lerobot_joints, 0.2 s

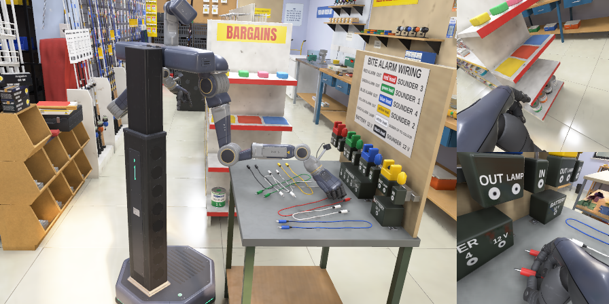R joints 84 24 -23 73 -3 -51 61, 301 -720 1, 48 -16 -87, -32 -95 0, 1, tips 18 35 106, 18 58 108, 6 44 69, -10 40 61, -21 40 55. L joints 100 46 -77 131 55 -86 30, 375 287 181, 4 -26 -97, -98 -17 0, 72, tips 15 12 123, 15 -106 124, 6 -44 74, -10 -40 66, -21 -39 59. Torso joints 628. Base. Camera -1055 -1277 661, 72 61 -33, 66 -75 5
{"right_j1.pos": 84.0, "right_j2.pos": 23.9, "right_j3.pos": -23.2, "right_j4.pos": 73.2, "right_j5.pos": -3.1, "right_j6.pos": -50.6, "right_j7.pos": 61.2, "right_grip.pos": 1, "right_thumb_x.pos": 17.5, "right_thumb_y.pos": 34.6, "right_thumb_z.pos": 105.9, "right_index_x.pos": 18.4, "right_index_y.pos": 57.7, "right_index_z.pos": 108.0, "right_middle_x.pos": 6.0, "right_middle_y.pos": 43.5, "right_middle_z.pos": 68.8, "right_ring_x.pos": -9.7, "right_ring_y.pos": 40.2, "right_ring_z.pos": 61.1, "right_little_x.pos": -21.2, "right_little_y.pos": 40.0, "right_little_z.pos": 55.0, "left_j1.pos": 99.9, "left_j2.pos": 46.2, "left_j3.pos": -77.2, "left_j4.pos": 130.8, "left_j5.pos": 54.9, "left_j6.pos": -85.6, "left_j7.pos": 29.7, "left_grip.pos": 75, "left_thumb_x.pos": 15.1, "left_thumb_y.pos": 12.3, "left_thumb_z.pos": 123.0, "left_index_x.pos": 15.5, "left_index_y.pos": -105.5, "left_index_z.pos": 123.8, "left_middle_x.pos": 6.1, "left_middle_y.pos": -43.8, "left_middle_z.pos": 74.2, "left_ring_x.pos": -10.0, "left_ring_y.pos": -40.0, "left_ring_z.pos": 66.3, "left_little_x.pos": -21.0, "left_little_y.pos": -38.5, "left_little_z.pos": 59.3, "t1.pos": 627.7, "forward.pos": 0.0, "left.pos": 0.0, "turn_left.pos": 0.0}

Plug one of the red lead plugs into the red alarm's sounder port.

{"right_j1.pos": 84.0, "right_j2.pos": 24.5, "right_j3.pos": -22.8, "right_j4.pos": 75.0, "right_j5.pos": -2.6, "right_j6.pos": -52.8, "right_j7.pos": 60.7, "right_grip.pos": 1, "right_thumb_x.pos": 17.7, "right_thumb_y.pos": 37.1, "right_thumb_z.pos": 104.8, "right_index_x.pos": 18.8, "right_index_y.pos": 56.1, "right_index_z.pos": 106.4, "right_middle_x.pos": 5.9, "right_middle_y.pos": 43.5, "right_middle_z.pos": 69.1, "right_ring_x.pos": -9.7, "right_ring_y.pos": 41.0, "right_ring_z.pos": 60.5, "right_little_x.pos": -20.9, "right_little_y.pos": 40.2, "right_little_z.pos": 54.8, "left_j1.pos": 99.9, "left_j2.pos": 46.2, "left_j3.pos": -77.2, "left_j4.pos": 130.8, "left_j5.pos": 54.9, "left_j6.pos": -85.6, "left_j7.pos": 29.7, "left_grip.pos": 75, "left_thumb_x.pos": 15.1, "left_thumb_y.pos": 12.0, "left_thumb_z.pos": 123.1, "left_index_x.pos": 15.7, "left_index_y.pos": -105.7, "left_index_z.pos": 124.2, "left_middle_x.pos": 6.1, "left_middle_y.pos": -43.8, "left_middle_z.pos": 74.1, "left_ring_x.pos": -10.0, "left_ring_y.pos": -40.1, "left_ring_z.pos": 66.0, "left_little_x.pos": -21.5, "left_little_y.pos": -38.4, "left_little_z.pos": 59.8, "t1.pos": 627.7, "forward.pos": 0.1, "left.pos": 0.0, "turn_left.pos": 0.0}
